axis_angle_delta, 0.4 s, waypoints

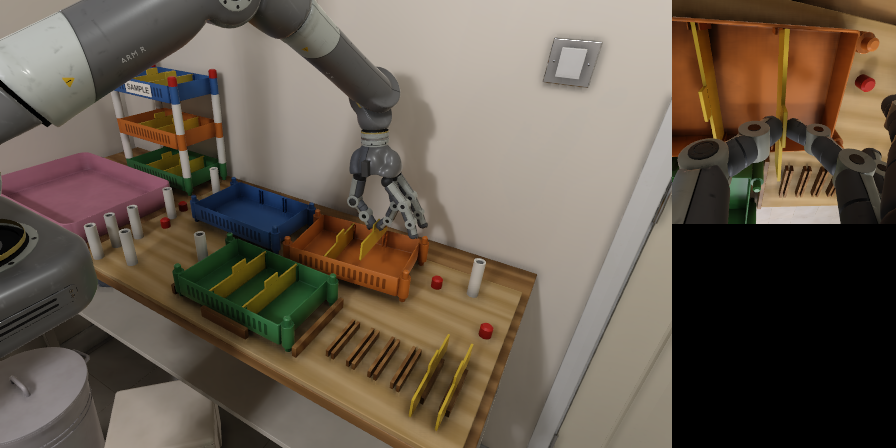R 711 -210 950, -7 -14 -99, 13 -98 13, 0, tips 0 -13 176, 30 99 175, 0 10 178, -30 94 176. Camera -60 -571 1422, 74 45 -50, 53 -85 3

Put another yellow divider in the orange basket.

position: 0.3 0.1 -0.6; rotation: 0.26 -0.96 0.01 0.5; thumb: 0.0 0.6 -0.3; index: 0.0 0.0 0.0; middle: 0.0 -0.9 -0.4; ring: 0.0 0.0 0.0
